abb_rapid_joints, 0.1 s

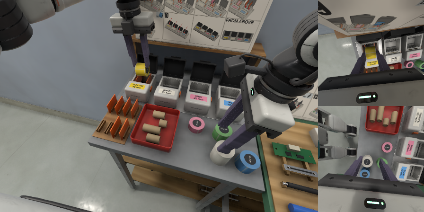R joints 117 41 -107 121 -71 72 -12, 371 -106 94, 1 16 -99, 100 -6 0, 66. L joints 104 20 -103 47 110 -91 23, 617 188 114, -1 -11 -99, -6 -99 11, 40. Torso joints 283. Base. Head 12 49. Camera 146 16 427, 65 14 -75, 21 -98 0
T_ROB_R: MoveAbsJ [116.6,40.9,-107.1,120.5,-70.5,72.0,-11.6], vmax, fine, tool0;
T_ROB_R: g_MoveTo 65.6;
T_ROB_L: MoveAbsJ [103.5,20.0,-102.7,46.9,110.3,-90.6,22.7], vmax, fine, tool0;
T_ROB_L: g_MoveTo 39.9;
Set_torso [283.4];
Set_base [0.0,0.0,0.0];
Set_head [12.2,48.6];

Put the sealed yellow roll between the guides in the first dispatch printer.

T_ROB_R: MoveAbsJ [117.8,36.5,-109.0,121.5,-71.6,76.2,-7.6], vmax, fine, tool0;
T_ROB_L: MoveAbsJ [103.4,19.9,-102.6,46.8,110.3,-90.6,22.7], vmax, fine, tool0;
T_ROB_L: g_MoveTo 28.6;
